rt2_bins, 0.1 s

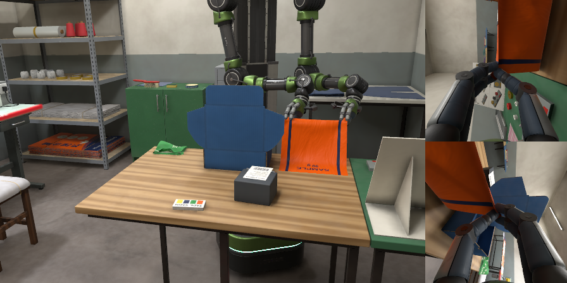R 500 -41 976, 72 -66 -20, 15 -14 98, 0, tips 0 -4 146, 12 5 148, -12 4 147. L 578 167 976, 72 -66 -20, -15 13 -98, 0, tips 0 4 146, 12 -4 147, -12 -4 147. Base. Camera 1889 -639 1344, -94 18 -30, 20 98 -2

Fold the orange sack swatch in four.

0 138 124 142 127 127 141 255 128 128 128 128 128 128 128 128 128 126 126 142 127 126 142 255 128 128 128 128 128 128 128 128 128 128 128 128
